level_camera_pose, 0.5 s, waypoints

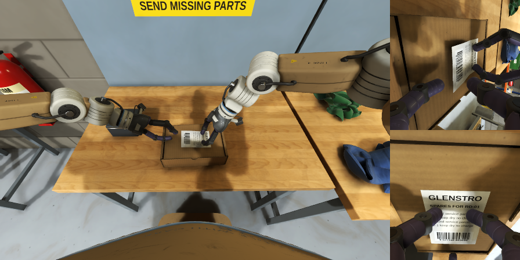R 34 469 323, -42 91 -1, 5 1 -100, 27, tips 0 -23 147, 0 21 146. L -90 445 316, 82 57 4, 57 -82 3, 26, tips 0 22 147, 0 -20 147. Base. Head 0 53. Camera 560, 0 80 60, 100 0 0
R508617331458591499505501400027t500500500i500500500 L478611329582557504557418503026t500500500i500500500 B500500500 E500500

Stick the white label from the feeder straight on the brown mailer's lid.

R500614330458591498505500400027t500500499 L455596328582557505557418503049t500511500i500488500
